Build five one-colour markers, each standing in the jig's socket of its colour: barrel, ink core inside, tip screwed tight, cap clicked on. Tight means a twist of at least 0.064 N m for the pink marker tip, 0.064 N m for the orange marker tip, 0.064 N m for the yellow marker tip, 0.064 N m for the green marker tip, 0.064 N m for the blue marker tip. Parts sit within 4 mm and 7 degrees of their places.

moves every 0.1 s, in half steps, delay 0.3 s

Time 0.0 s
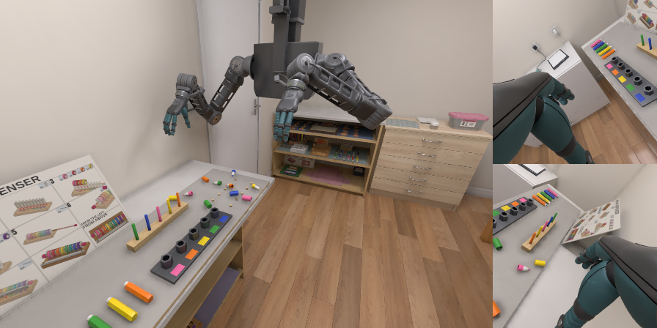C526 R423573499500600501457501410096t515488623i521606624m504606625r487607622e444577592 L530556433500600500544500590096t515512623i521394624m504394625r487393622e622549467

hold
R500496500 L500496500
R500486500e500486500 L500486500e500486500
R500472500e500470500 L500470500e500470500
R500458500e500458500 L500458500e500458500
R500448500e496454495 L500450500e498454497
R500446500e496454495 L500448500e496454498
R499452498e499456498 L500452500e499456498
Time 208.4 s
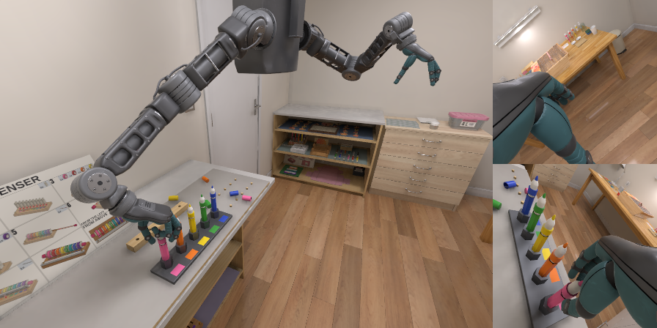C526 R440609366500600500595500531028t515525624i524568625m506568625r490540566e449522427 L663522482500600500419500558096t515512623i521394624m504394625r487393622e644514579

R500500500500504500500t500504500i500495500m500495500
R500500500500504500500t500502500i500494500m500495500
R500500500500508500500t500499500i500499500m500495500
R501502502500522500500m500495500
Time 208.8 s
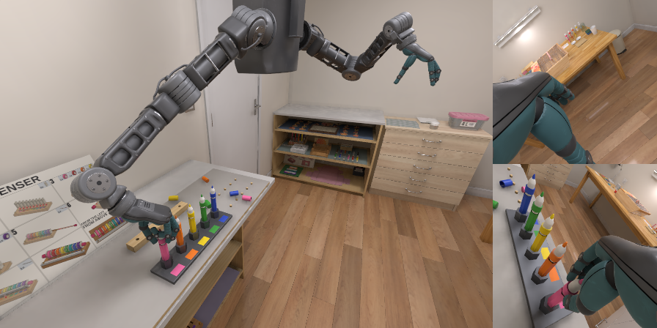C526 R439609366500600500596500528018t515530625i524563626m506562625r490540566e449522427 L663522482500600500419500558096t515512623i521394624m504394625r487393622e644514579

R501504502500542500500t500505499i499496499m500499499
R501504502500572500500t501511497i499493498m500498498r500500499
R500502500502598499500t501515496i499492498m500497498r500500497
R498502501502612499500t502515496m500495498
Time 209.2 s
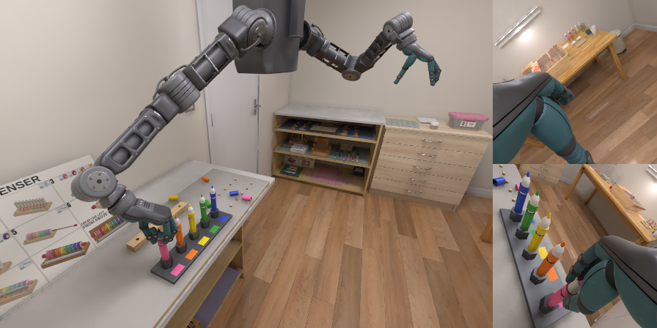C526 R440609366500600500599500517016t515528625i524561626m506557626r490540566e446524433 L663522482500600500419500558096t515512623i521394624m504394625r487393622e644514579

R499502498500614500500t503516496i499492498r500500497e486530624
R500500500500608500500t504516496i498491497m500494497r500500497
R500500500499602498500e510526597
R502502499499594498500r500500497
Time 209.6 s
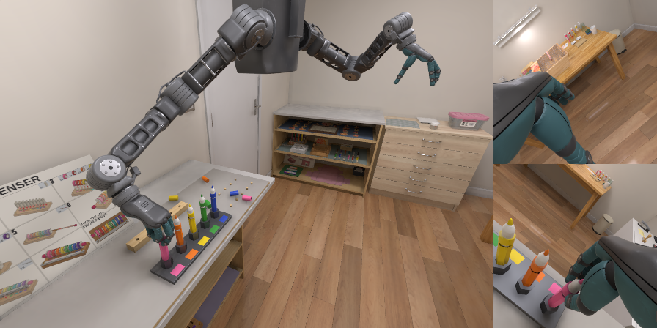C526 R439610366499600501587501451013t513531624i524560626m506558625r490540563e441530456 L663522482499600500419500558096t515512623i521394624m504394625r487393622e644514578

R502502499499588498500e532530562
R502500499500586500500t504516495r500501497
R504502498500588500500e574558536
R503502496500590500500
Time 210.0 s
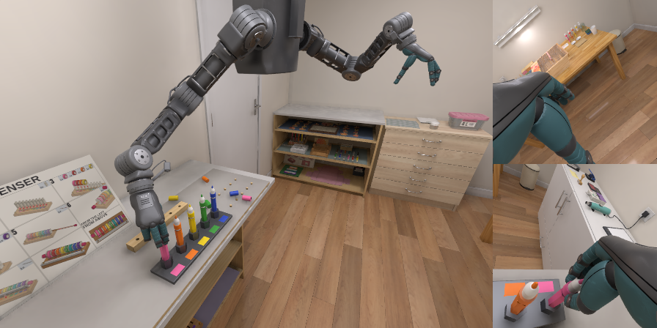C526 R439610366500600501535501406013t514531625i524560626m507558625r490540560e444535472 L663522482500600500419500558096t515512623i521394624m504394625r487393622e644514578

R501502497500594500500r500501498
R502502499501600502500
R502502499503606501500
R502502499503612501500
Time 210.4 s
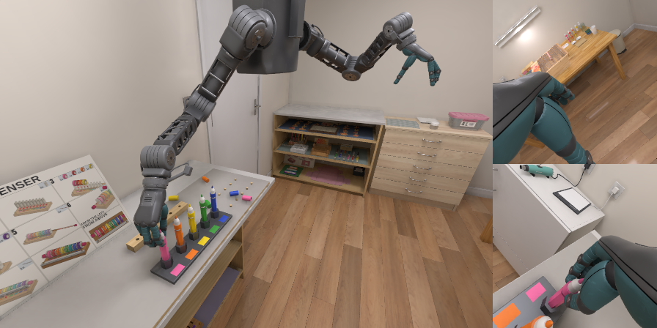C526 R439610366501600500474500403013t514531624i524560626m507558625r490541557e462548477 L663522482500600500419500558096t515512623i521394624m504394625r487393622e644514578

R500502500503614501500t505516496m499495498r500501500
R502502499503614501500
R500502500503614501500
R502502499503614501500e546476383
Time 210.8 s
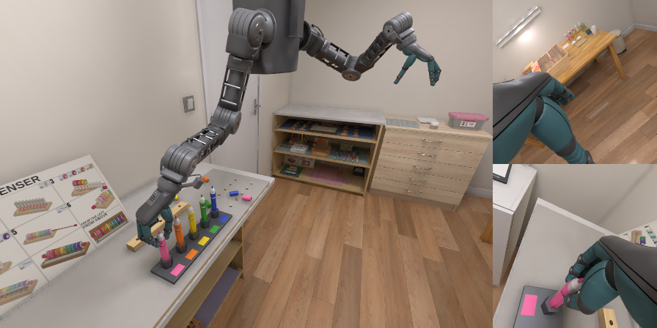C526 R439610366501600499415500448013t514531624i524560626m507558625r490542556e488557465 L663522482500600500419500558096t515512623i521394624m504394625r487393622e644514578

R502502499504614500500
R500502500504614498500e518448370
R502502499504614498500
R502502499504614498500
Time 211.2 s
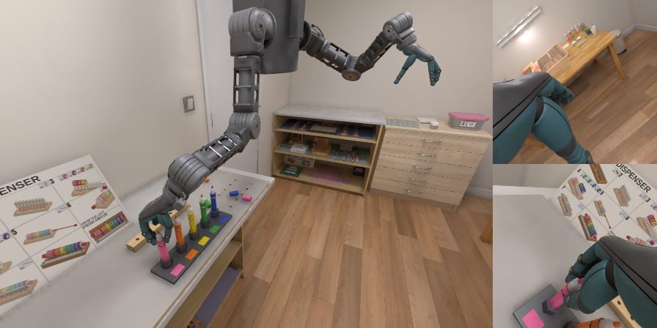C526 R439610367500600499403500524013t515531625i524560626m506557625r490543556e499553442 L663522482500600500419500558096t515512623i521394624m504394625r487393622e644514578

R502502499504614498500
R501502502502614499500
R501502502502614499500
R501502502501614497500
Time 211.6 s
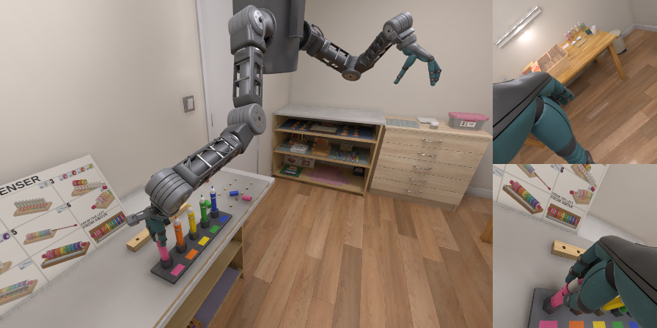C526 R439610367500600499450501587013t515531625i524560626m506557625r490543556e496539419 L663522482500600500419500558096t515512623i521394624m504394625r487393622e644514579

R504500498503592496500
R504500498501550497500
R504500500501516497500
hold
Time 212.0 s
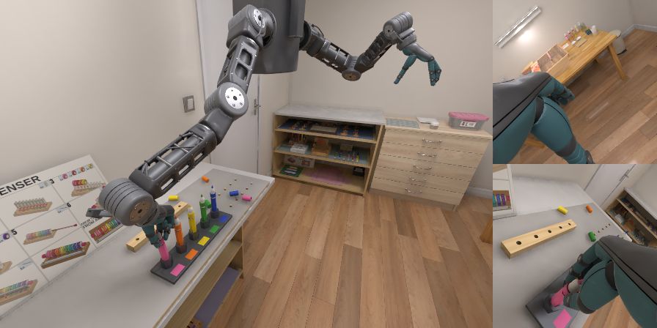C526 R439610367499600499527501596013t515531625i524559626m506557624r490543556e477524408 L663522482500600500419500558096t515512623i521394624m504394625r487393622e644514578

R500500500
hold
hold
Rt504516495i498490497m500496499
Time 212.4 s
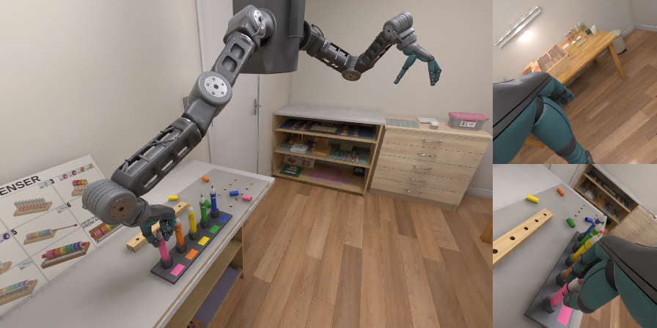C526 R439610367499600500540500592013t515531625i524560626m506558625r490543556e474522408 L663522482500600500419500558096t515512623i521394624m504394625r487393622e644514578

R500500500500500500500
hold
hold
hold
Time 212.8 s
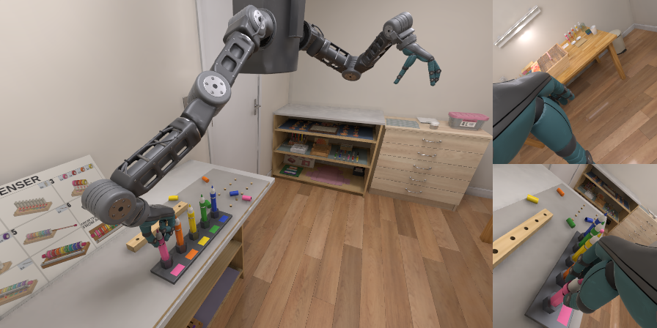C526 R439610367499600500540500592013t515531625i524560626m506558625r490543556e474522408 L663522482500600500419500558096t515512623i521394624m504394625r487393622e644514578

R500500500499498498500t503514495i498489496
R502500499499488498500t502507498i499495498m500498499
R502500499499478498500t500499500i500501500m500501500
R502500499499464498500t500498500i500503500m500503500
R499500498499450498500t500496500i500504500m500505500
